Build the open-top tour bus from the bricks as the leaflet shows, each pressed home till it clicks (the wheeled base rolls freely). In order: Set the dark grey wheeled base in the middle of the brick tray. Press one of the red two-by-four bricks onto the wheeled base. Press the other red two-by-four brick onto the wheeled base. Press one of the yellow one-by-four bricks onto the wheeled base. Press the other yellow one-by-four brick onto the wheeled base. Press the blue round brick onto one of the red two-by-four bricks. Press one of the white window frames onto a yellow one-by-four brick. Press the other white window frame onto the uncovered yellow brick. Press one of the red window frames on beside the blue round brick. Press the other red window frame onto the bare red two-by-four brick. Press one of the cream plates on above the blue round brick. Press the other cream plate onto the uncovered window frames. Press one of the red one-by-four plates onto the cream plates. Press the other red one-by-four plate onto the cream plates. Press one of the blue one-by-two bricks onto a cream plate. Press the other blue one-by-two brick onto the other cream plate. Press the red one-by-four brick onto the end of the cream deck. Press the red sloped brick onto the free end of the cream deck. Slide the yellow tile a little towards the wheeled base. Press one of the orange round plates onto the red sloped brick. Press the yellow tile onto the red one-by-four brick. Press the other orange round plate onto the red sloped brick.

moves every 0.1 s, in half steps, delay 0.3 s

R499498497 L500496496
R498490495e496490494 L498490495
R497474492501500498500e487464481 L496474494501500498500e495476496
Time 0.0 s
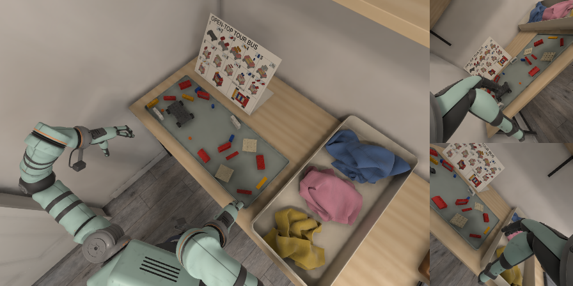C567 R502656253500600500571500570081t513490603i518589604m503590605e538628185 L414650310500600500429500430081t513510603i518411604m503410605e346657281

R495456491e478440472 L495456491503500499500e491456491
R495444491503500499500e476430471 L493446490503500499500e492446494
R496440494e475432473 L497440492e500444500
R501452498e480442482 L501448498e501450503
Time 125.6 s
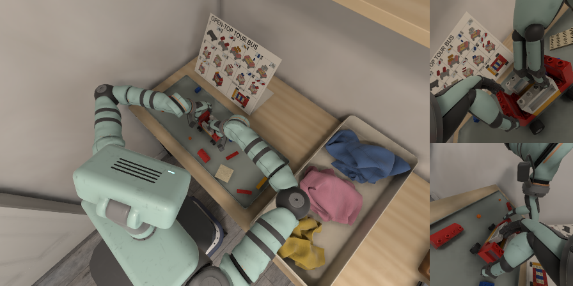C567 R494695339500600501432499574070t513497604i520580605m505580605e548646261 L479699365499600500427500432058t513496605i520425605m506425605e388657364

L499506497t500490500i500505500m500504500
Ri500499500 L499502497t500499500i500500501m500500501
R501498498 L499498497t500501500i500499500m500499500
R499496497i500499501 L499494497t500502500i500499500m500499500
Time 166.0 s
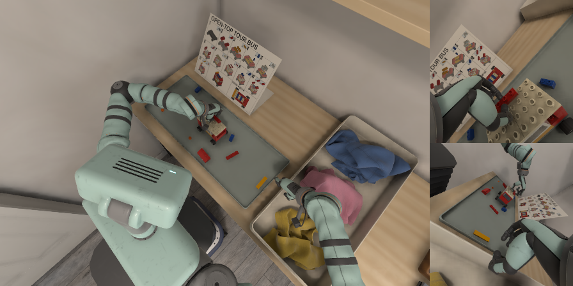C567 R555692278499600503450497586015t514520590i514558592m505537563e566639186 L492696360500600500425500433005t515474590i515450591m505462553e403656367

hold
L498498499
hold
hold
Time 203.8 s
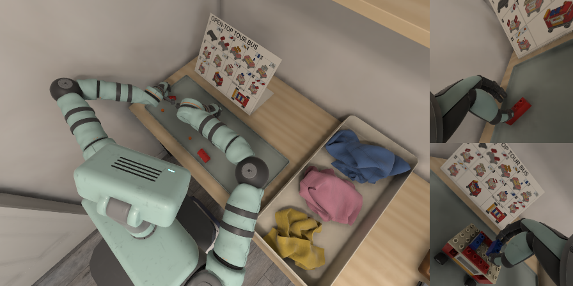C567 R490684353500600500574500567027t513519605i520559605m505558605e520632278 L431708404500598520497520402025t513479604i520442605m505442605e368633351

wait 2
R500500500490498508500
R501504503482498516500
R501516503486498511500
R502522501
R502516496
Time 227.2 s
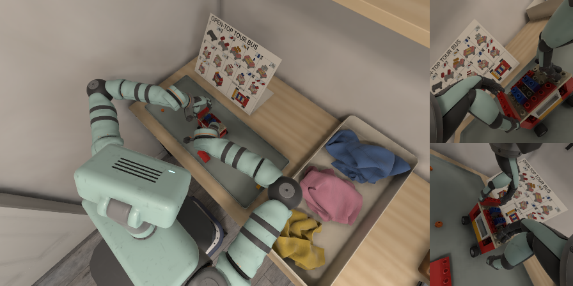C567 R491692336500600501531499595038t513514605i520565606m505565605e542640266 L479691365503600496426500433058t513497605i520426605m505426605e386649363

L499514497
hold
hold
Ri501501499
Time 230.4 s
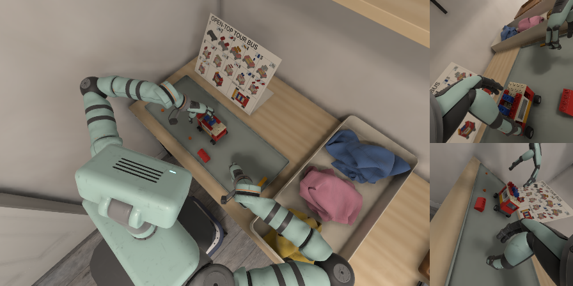C567 R512703293500600504481496598038t513514605i520564605m505565605e569652217 L479680348501600497402500482074t513504604i520418605m505418605e383644362

L498522457500536500500
R499498497 L500526458500536500500
L499530460500538500500
L499532464502538501500
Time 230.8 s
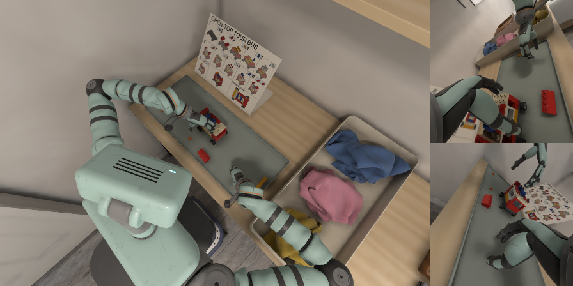C567 R513707292500600503475497597038t513514605i520564605m505565605e569655215 L479684338500600498401500511074t513504604i520418605m505418605e386648363

L499534469502536501500
L500538471500536500500
L498540475501536498500
L498542479501536498500e520552496
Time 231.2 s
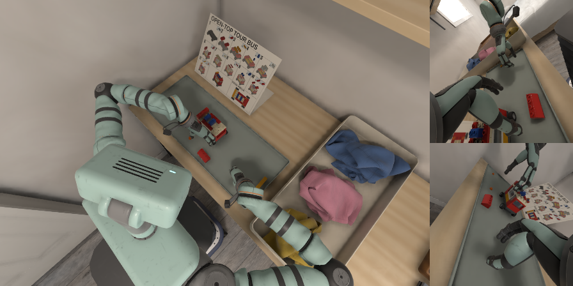C567 R513707292500600503476497597038t513514605i520564605m505565605e569655215 L479691329499600499408500539074t513504604i520418605m505418605e390656364

L499544484500536500500
L499544488500534500500
L499542493503530499500
L498528495503518499500
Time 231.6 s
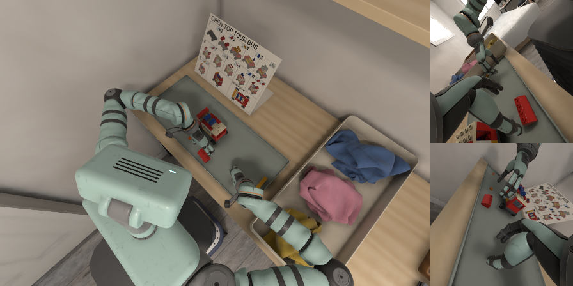C567 R513707292500600503476497597038t513514605i520564605m505565605e569655215 L478699325500600500420500560074t513504604i520418605m505418605e394666364

L499510497500506500500
hold
L499496497
hold
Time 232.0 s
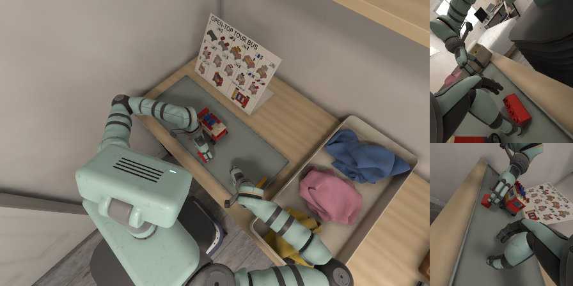C567 R513707292500600503476497597038t513514605i520564605m505565605e569655215 L478710323500600500437500578074t513504604i520418605m505418605e396673363

L498508499
L500524500
L500528500
L499524497
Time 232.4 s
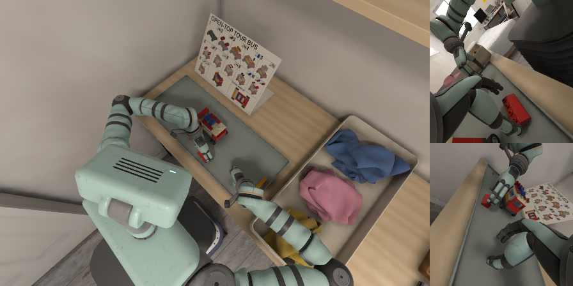C567 R513707292500600503476497597038t513514605i520564605m505565605e569655215 L478710323500600500437500578074t513504604i520418605m505418605e397673363

L499514497
hold
hold
Lt500498500i500501500m501502500
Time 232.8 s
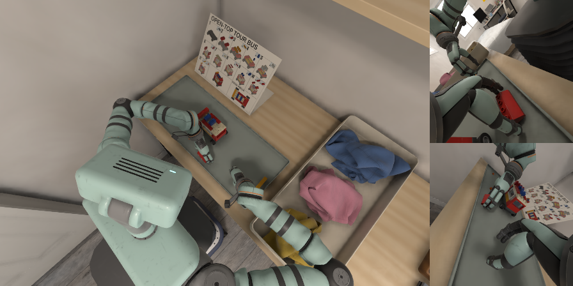C567 R513707292500600503476497597038t513514605i520564605m505565605e569655215 L478716323500600500437500578074t513504604i520418605m505418605e396677362

L498498499t500494500i500505500m501506500
Lt500494500
L499498497t500494500i500504500m500505500
Lt500494500i500504500m500505500
Lt500499500i500505500m500502500
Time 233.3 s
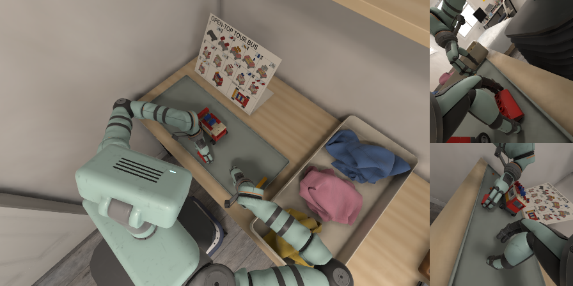C567 R513707292500600503476497597038t513514605i520564605m505565605e569655215 L478717323500600500437500578070t513502604i520420605m506420605e396677361

Lt500498500i500499500m500501500
Lt500486500i500505500m500506500
L498492499t501472498i499511500m499512499
L498486499502498501500t502464494i499517500m499517498
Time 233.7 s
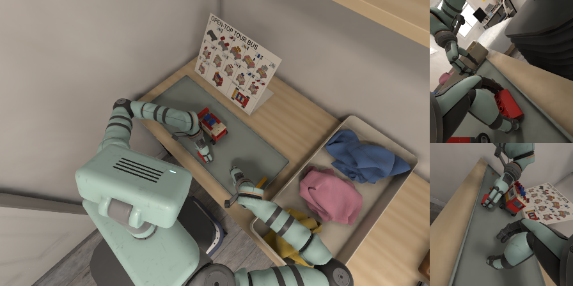C567 R513707292500600503476497597038t513514605i520564605m505565605e569655215 L478717323500600500437500578061t513498604i520424605m506424605e396677361

L501474498502488501500m499517497
L501464498500478500500i499518499m500518497
L502462501498470499500t502466493
L503460503500466500500
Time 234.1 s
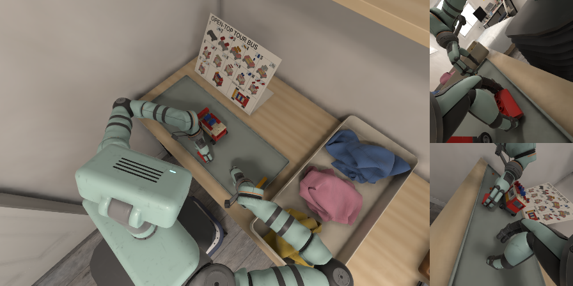C567 R513707292500600503476497597038t513514605i520564605m505565605e569655215 L478715323500600500436499577058t513495605i520424606m505424605e396676362

L504460506500464500500
L504462506500462500500
L506462507501462498500
L508462510501464498500
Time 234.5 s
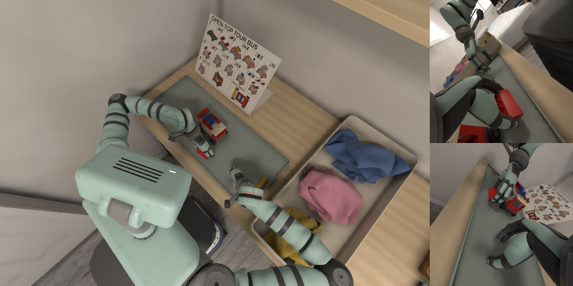C567 R513707292500600503476497597038t513514605i520564605m505565605e569655215 L479708323500600500422500562057t513495605i520425606m506424605e394671363

L510464511500464500500
L510466511500462500500e511486505
L511466514500462500500
L512468517500462500500
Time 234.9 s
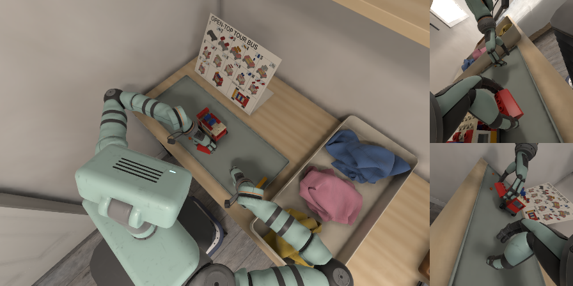C567 R513707292500600503476497597038t513514605i520564605m505565605e569655215 L481700326500600501407500538057t513495605i520425606m506424605e393664364

L514470517500462500500
L516470518500464500500
L517472521500464500500
L516474523500462500500
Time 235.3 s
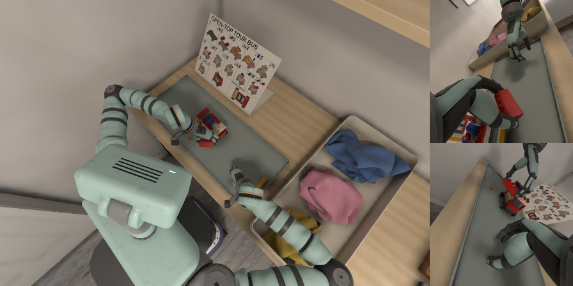C567 R513707292500600503476497597038t513514605i520564605m505565605e569655215 L483693329500600500400500510057t513495605i520425606m506424605e396660365

L516476523501462498500
L518478524501462498500
L520480524500464500500
L521484525500464500500
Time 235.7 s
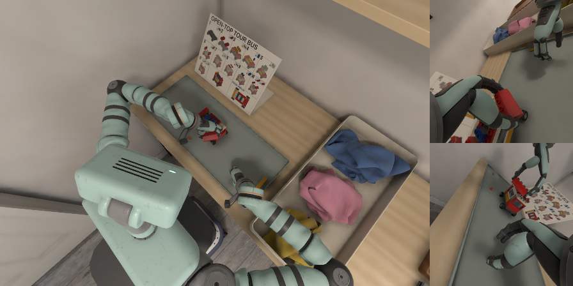C567 R513707292500600503476497597038t513514605i520564605m505565605e569655215 L487688334499600500402499481057t512495605i520425606m506424605e401655367

L521488525500462500500
L521492527502462501500
L518502524503468499500
L512512517501474498500t504466493
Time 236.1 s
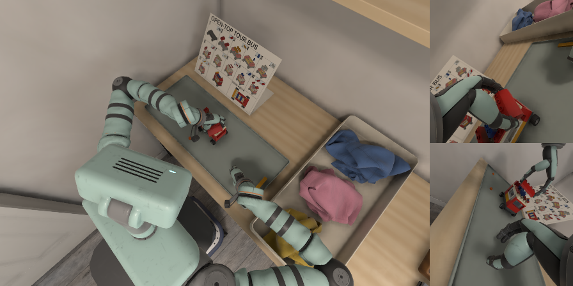C567 R513707292500600503476497597038t513514605i520564605m505565605e569655215 L492684341500600500413500451057t512495605i520425606m506424605e407651368

L507508510
L502500501500496500500
hold
hold
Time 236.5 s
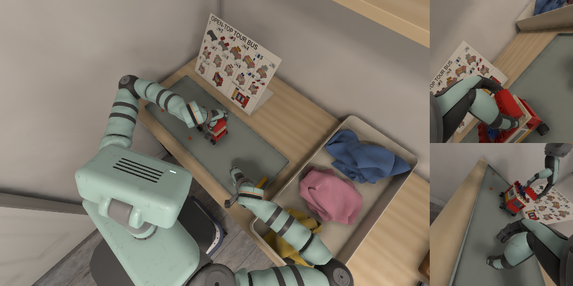C567 R513707292500600503476497597038t513514605i520564605m505565605e569655215 L496686346500600500426500433057t513495605i520425606m506425605e414650368

hold
Rt500497501i500504501m500496498 L498498499
Rt500490501i498512501m499483489
Rt500482500i496519500m499476476
Rt500480498i495520498m500477465 Lt501466493
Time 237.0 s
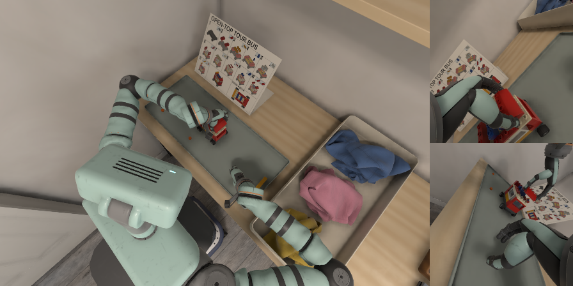C567 R513707292500600503476497597038t513514605i520564605m505565605e569655215 L496686346500600500426500432057t514495605i520424606m506425605e415650368

Rt500485497i495513497m501488470
Rm501498484
Rt500496499m500498494
Rm500499497
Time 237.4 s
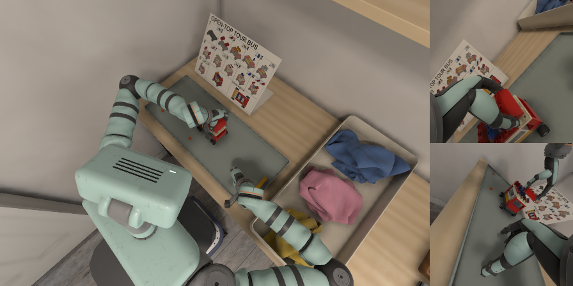C567 R513707292500600503476497597054t513495605i515586605m505538575e569655215 L496686346500600500426500432057t514495605i520425606m506425605e414650368

hold
Rt500508501i500496501
Rt500512497i499491500 L496500498504500502500
Rt500513493i500489496 L496506498
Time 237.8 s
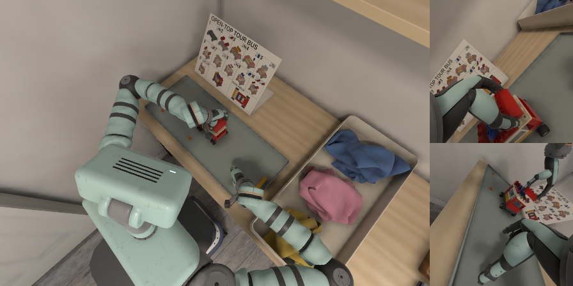C567 R513707292500600503476497597061t513489603i513589604m505536564e569655215 L496686346500600500426500432057t513495605i520425606m506425605e414650368

Rt500512487i500487488 L497520497
Rt500511489i500489487 L499528497
Rt500512493i500490491 L498518499
Rt501510497i501490497 L498508499
Rt501506499i501495500
